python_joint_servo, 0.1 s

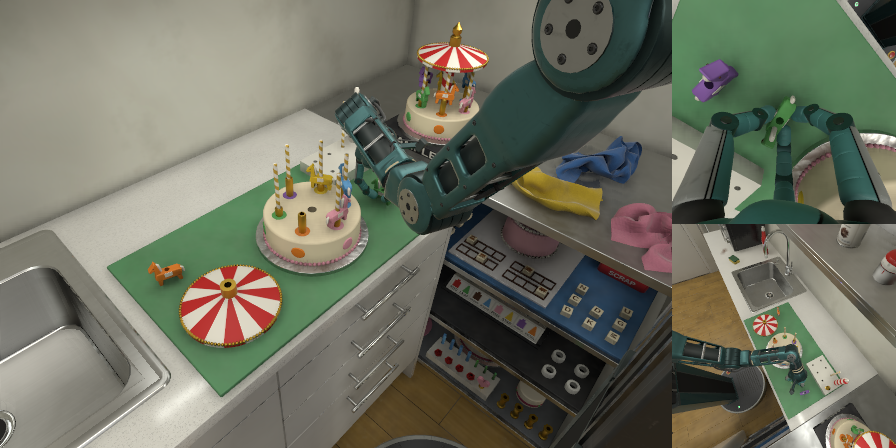R joints 21 24 75 -40 -79 -125, 475 -249 39, -10 -9 -99, -20 98 -7, 19, tips 0 -20 153, 16 9 152, -13 8 152. Torso joints 828. Base. Camera -10 409 654, 52 -54 -66, -71 -70 2
arm.servo_j([0.374, 0.418, 1.313, -0.698, -1.386, -2.179])
arm.gripper.move(0.019)
arm.move_thumb(0.000, -0.020, 0.153)
arm.move_index(0.016, 0.009, 0.152)
arm.move_middle(-0.013, 0.008, 0.152)
torso.move(0.828)
base.move(0.000, 0.000, 0.000)

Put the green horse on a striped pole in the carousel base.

arm.servo_j([0.374, 0.419, 1.324, -0.697, -1.394, -2.186])
arm.gripper.move(0.004)
arm.move_thumb(0.000, -0.013, 0.150)
arm.move_index(0.012, 0.006, 0.150)
arm.move_middle(-0.010, 0.005, 0.150)
